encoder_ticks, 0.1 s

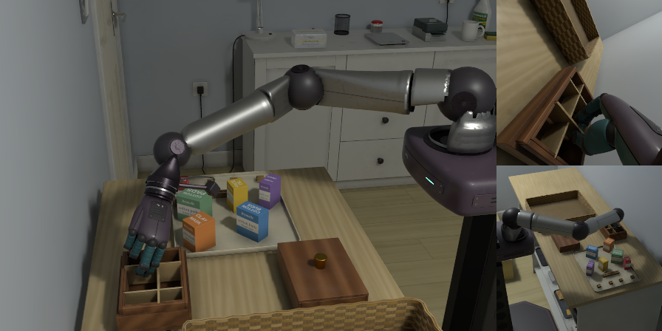R joints 31 95 81 59 -55 45 -87, 737 101 57, 42 4 -91, 0 100 4, 0, tips 15 39 124, 24 54 125, 7 54 125, -10 43 56, -22 42 51. Torso joints 724. Base. Camera 681 1018 725, -15 -88 -45, -99 16 0
2404,3125,2966,2718,1427,2560,1055,0,15,39,124,24,54,125,7,54,125,-10,43,56,-22,42,51,724,0,0,2048

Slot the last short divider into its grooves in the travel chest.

2404,3136,2971,2714,1416,2560,1053,0,16,43,123,24,52,125,6,51,124,-11,43,55,-21,41,52,724,0,0,2048
